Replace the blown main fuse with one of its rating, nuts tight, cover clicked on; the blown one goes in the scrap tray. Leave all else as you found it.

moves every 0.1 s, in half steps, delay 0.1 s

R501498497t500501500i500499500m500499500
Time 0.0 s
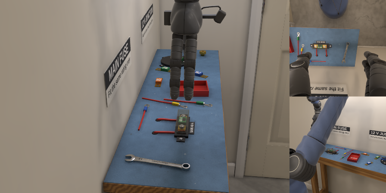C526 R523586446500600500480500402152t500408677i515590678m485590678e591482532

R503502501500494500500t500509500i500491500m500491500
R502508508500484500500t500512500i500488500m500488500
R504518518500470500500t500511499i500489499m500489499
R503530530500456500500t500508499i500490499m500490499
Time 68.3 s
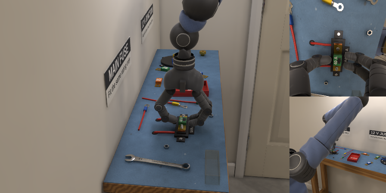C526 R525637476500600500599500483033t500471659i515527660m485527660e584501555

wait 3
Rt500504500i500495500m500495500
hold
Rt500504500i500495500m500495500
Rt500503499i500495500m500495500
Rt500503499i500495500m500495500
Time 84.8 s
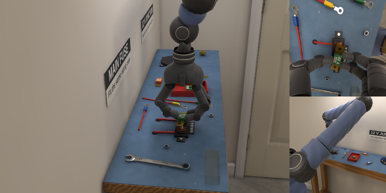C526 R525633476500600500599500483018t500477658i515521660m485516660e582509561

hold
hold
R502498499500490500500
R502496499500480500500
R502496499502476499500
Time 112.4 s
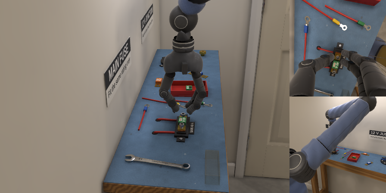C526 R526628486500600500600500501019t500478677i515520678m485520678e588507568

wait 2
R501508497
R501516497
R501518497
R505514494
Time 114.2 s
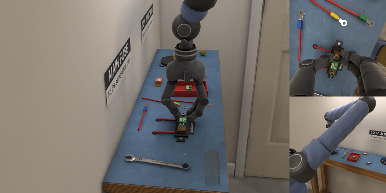C526 R528632483499600501600500501022t500474678i515518678m485519678e586509566

R482500541t500508498m500502500e510510526
R451500532t500510497e495512504
R454498494e481508479
R483498459t500501500
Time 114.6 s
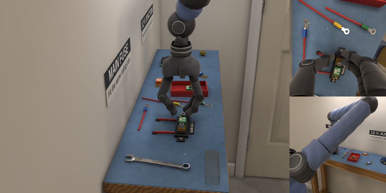C526 R523632489500600500600500501020t500480676i515519678m485525679e587509570

R524502450t500499501m500491499
R554498464t500498501m500488498
R551496496m500491498
R525496526m500498500
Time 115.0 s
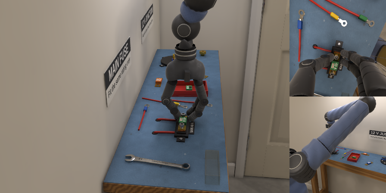C526 R528632483500600501600500501022t500474678i515518678m485519678e585509566

R483500539t500508498m500502500e512506524
R451498530t500510497e496508501
R454498494e481508479
R481498460t500501500e475504468
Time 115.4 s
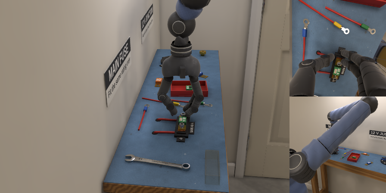C526 R523632489500600500600500501020t500480676i515519678m485525679e587510570

R522502451t500499500m500491498e488500481
R554500464m500488498e503498503
R551496496t500499500m500491498e517502528
R526494528i500503501m500498500e520504538
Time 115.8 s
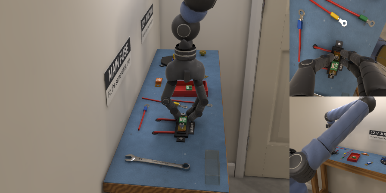C526 R528632483500600501600500501021t500475677i515518678m485519678e586509566

R484498541t500507498m500501500e510510526
R451500530t500509498m500503501e494510502
R455500491
R483498459t500501500
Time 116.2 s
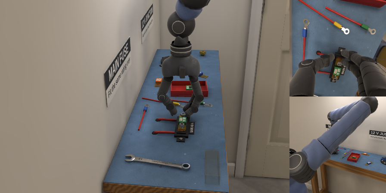C526 R523632489500600500600500501020t500480676i515519678m485525679e587510570

R524502450t500499501m500491498
R554500464m500488497
R551496496t500499500m500491497
R525494526m500498500e522500537
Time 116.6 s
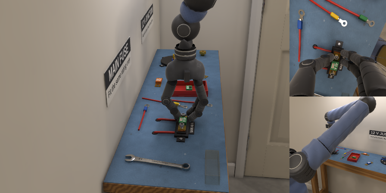C526 R528633483500600501600500501021t500475678i515518678m485519678e585509567

R483500539t500508498m500502501e512506524
R451498530t500510497e495510504
R454500494t500504499e481508479
R483498459t500501500
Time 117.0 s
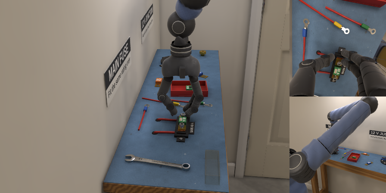C526 R523632489500600500600500501020t500480676i515520678m485526680e587510570

R524502450t500499501m500491498
R554500464m500488497
R551496496t500499500m500491497
R526494528m500498500
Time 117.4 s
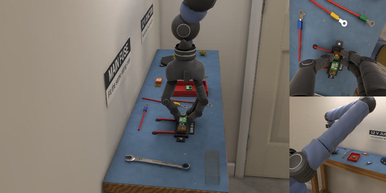C526 R528632483500600501600500501021t500475678i515518678m485519678e585509566

R483500539t500508498m500502501e510508524
R451500530t500510497e496508501
R456498493t500504499e480506477
R483498459t500500499e477504467
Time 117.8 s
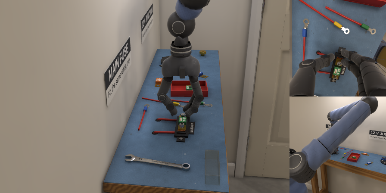C526 R523632489500600500600500501020t500480676i515520678m485526679e587510570

R522502451t500499500m500491498e488502481
R554500464m500488497e503498503
R551496496m500491498
R526494528m500498499
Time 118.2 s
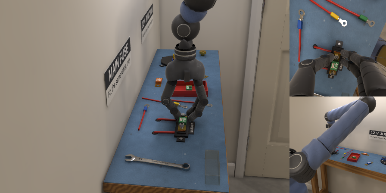C526 R528632483500600501600500501021t500475677i515519678m485519678e585509566

R484500541m500502500
R451500530t500509498m500503501
R456500493
R483498459t500501500e478500465
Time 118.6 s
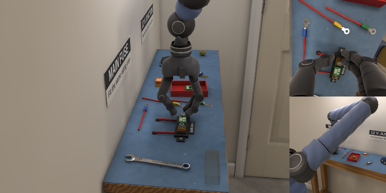C526 R523632489500600500600500501021t500479676i515520678m485526679e587510570

R522502451t500499500m500491498e489496478
R554500464m500488497e505496503
R551496496m500491498e517500528
R527494525m500498500e520504538
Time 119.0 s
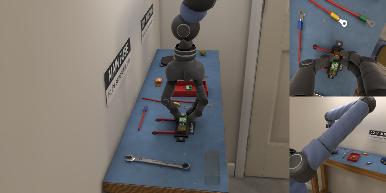C526 R528633483500600501600500501021t500475677i515518678m485519678e585509566

R483498539t500508498m500501500e510510526
R451500530t500510498m500503501e495512504
R454500494t500504499e481508479
R483498459t500501500
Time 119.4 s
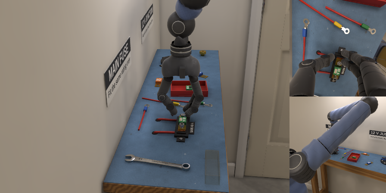C526 R523632489500600500600500501020t500480676i515520678m485526679e587510570

R524502450t500499500m500491498
R554500464m500488497
R551496496m500491497
R527494525m500498500
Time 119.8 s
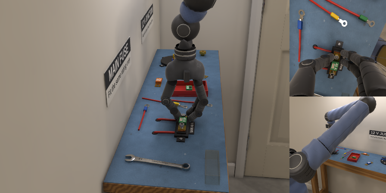C526 R528633483500600501600500501021t500475677i515518678m485519678e585510567

R483498539m500501500e512506525
R451498530t500509498m500502501e496508501
R456498493e480506477
R480500462t500501500m500498500e478504469
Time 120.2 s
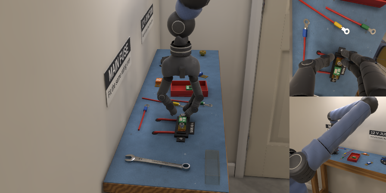C526 R523632489500600500600500501021t500479676i515520678m485526679e587510570

R509502468t500499500m500491498
R527500492m500487497
R527498504m500489497
hold
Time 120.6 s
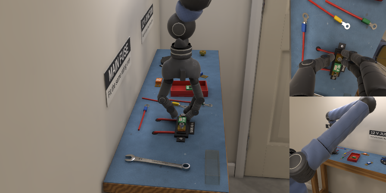C526 R525633486500600500600500501018t500479676i515520678m485519678e586510567

Rm500500501
Rm500503501
R505498494
R517498480m500502500
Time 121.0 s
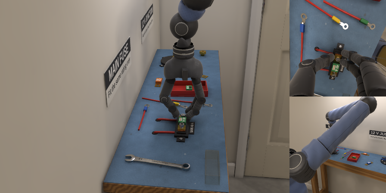C526 R526632486500600500600500501017t500479676i515520678m485518678e586510568

R528498470
R526498496
R513498529t500505499
R482500541t500509498e509506522
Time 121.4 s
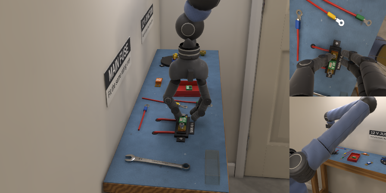C526 R529632484499600500600501500026t500471678i515520678m485519678e586510568

R451498530t500511497e496506499
R451498492t500505499e479508475
R481500460t500501500e475506468
R522502451t500498501e488500483
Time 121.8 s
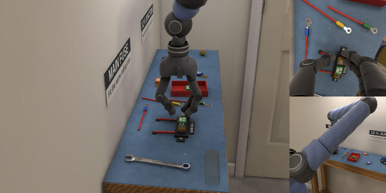C526 R522632487501600500600499501020t500481676i515520678m485529680e586510568

R554498466m500488498e504498505
R551496496m500491498e517502528
R525496526m500498500e520504538
R483500539t500508498m500501500e510510526
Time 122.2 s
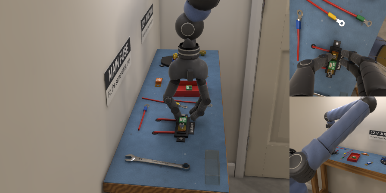C526 R529632484499600501600501501025t500471679i515519678m485517678e586509568

R451500530t500510497m500503501e495510504
R454500494m500502500
R481498460t500501500
R523502453t500499500m500491498
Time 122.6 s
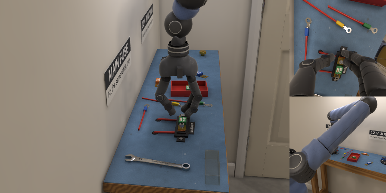C526 R522632487501600500600499501021t500481676i515520678m485529680e586510568

R554498466m500489498
R551496496t500499500m500492498
R526494528m500498500
R484500541t500508498m500501500e512506525
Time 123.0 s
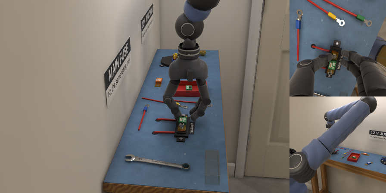C526 R529632484499600500600501501025t500471678i515519678m485518677e586510568

R451500530t500510498e496508501
R453498492e480508477
R481498460t500501500e477504467
R523502453t500499500m500491498e488500483
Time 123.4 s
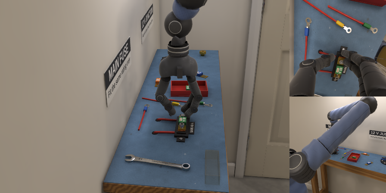C526 R522632488501600500600499501020t500481676i515520678m485527679e586510569

R554498466t500498500m500488498e504498505
R551496496m500491498e515502529
R526496528m500498500e520504538
R484500541t500507498m500502500e510510526
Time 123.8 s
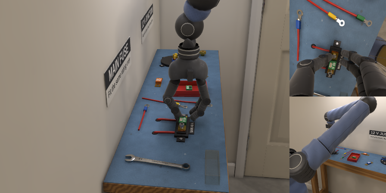C526 R529632484499600500600501501024t500471678i515519678m485517677e586510568

R451500530t500509498e495512504
R454500494e480510477
R481498460t500501500m500498500e477504467
R524500450m500491499e488500481
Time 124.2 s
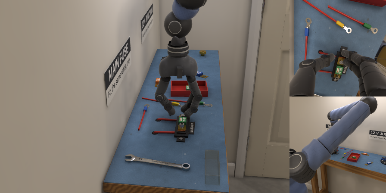C526 R522632487501600500600499501022t500480676i515520678m485529680e586511569

R554498464m500488498e503496503
R551496496t500499500m500491498e517500528
R526496528m500498499e520506538
R484500541t500507498m500501500e510510526
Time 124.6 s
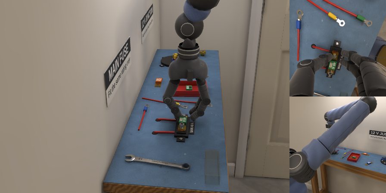C526 R529632484499600500600501501024t500472678i515519678m485517678e586509568

R451500530t500509498e495510504
R454500494t500504499m500502500
R483498459t500501500m500498500
R524502450t500499500m500491498
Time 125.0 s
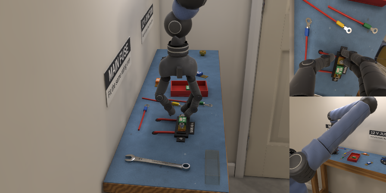C526 R522632487501600500600499501022t500480676i515520678m485529680e586510569

R554500466m500488498
R551496496m500491498
R525494526m500498500e522500537
R484498541t500507498m500501500e512506525
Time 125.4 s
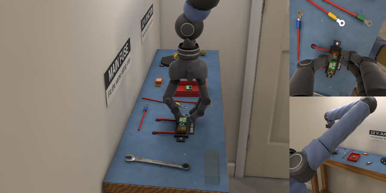C526 R529632484499600500600501501024t500471678i515519678m485517678e586510568

R451500532t500509498m500503501e495510504
R454500494t500504499m500502500e481510479
R481500460t500501500e477504467
R525502452t500499501m500491498e488502481
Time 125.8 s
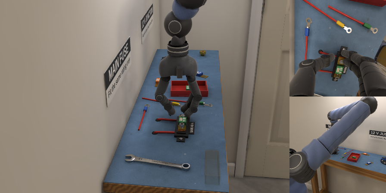C526 R522632487501600500600499501022t500480676i515520678m485529680e586511569

R556498465m500488498e503498503
R551496496t500499500m500491498e517500526
R526496528m500498499e520504538
R484500541t500507498m500501500e510510526
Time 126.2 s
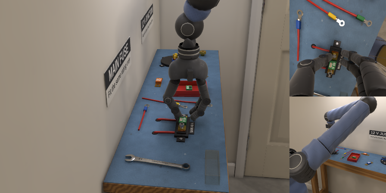C526 R529632484499600500600501501024t500472679i515519678m485517678e586510568

R451500530t500509498e495512504
R453500492m500502501e481508479
R481498460t500501500
R525502452t500499500m500491498
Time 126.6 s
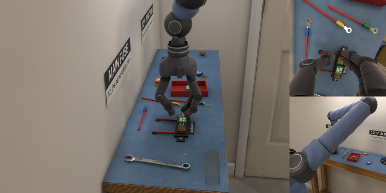C526 R522632487501600500600499501022t500480676i515520678m485529680e586511569

R556500465m500488497
R551496496m500491498
R526494528m500498500
R484500541t500507498m500501500e512506524
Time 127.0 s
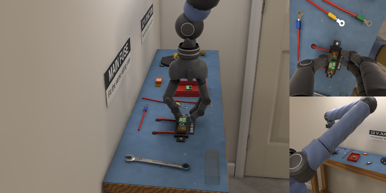C526 R529632484499600500600501501024t500472678i515519678m485517677e586510568

R451502530t500509498m500503501e496508501
R453500492t500504499e480508477
R480500462t500501500e475504468
R509502470t500499500m500491498e490502488
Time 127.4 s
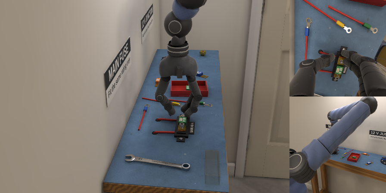C526 R522632487501600500600499501022t500480676i515520678m485530680e586511569

R528500495m500487497e509502514
R527500504m500489497e510504520
hold
R503496497m500499500
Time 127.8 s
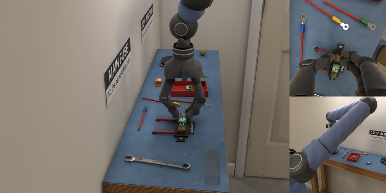C526 R526633486500600500600500501016t500479676i515520678m485517677e586511569

Rm500503501
R505496494
R517496480m500503501
R528498470
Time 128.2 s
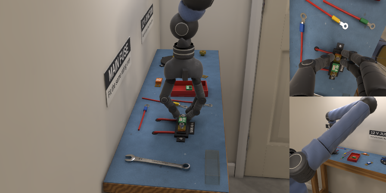C526 R526632485500600500600500501017t500479676i515520678m485518678e586511569

R526498496
R513500529
R482502541t500508498
R451502532t500509498e494510500
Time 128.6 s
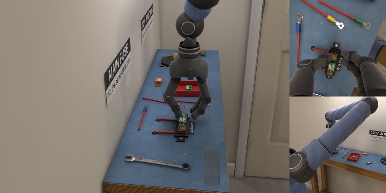C526 R529632487499600500600501501022t500474677i515520678m485519678e587510570

R452500494e481504474
R477498461t500501500e476502466
R509502470t500499500m500491498e490504488
R527498493m500488497e509500514
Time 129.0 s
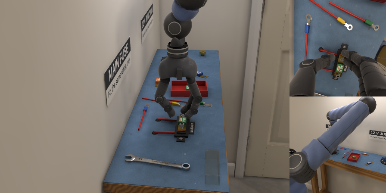C526 R522632485501600500600499501020t500481676i515520678m485528680e585511567

R525488505m500490498e514496519
R513480502m500495499
R503482497m500501500
hold
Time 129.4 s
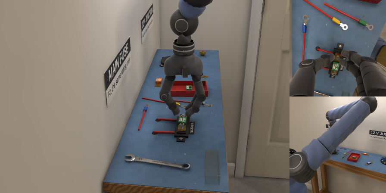C526 R526630486500600500600500501016t500480676i515520678m485516677e587509569

hold
hold
R502490499
R503482495500502500500
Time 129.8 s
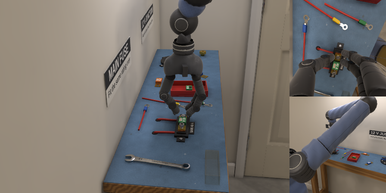C526 R525630486500600500600500501017t500480676i515520678m485519678e587509569

R500480485500508500500
R497484471500516500500
R494492454500522500500
R492498442500528500500
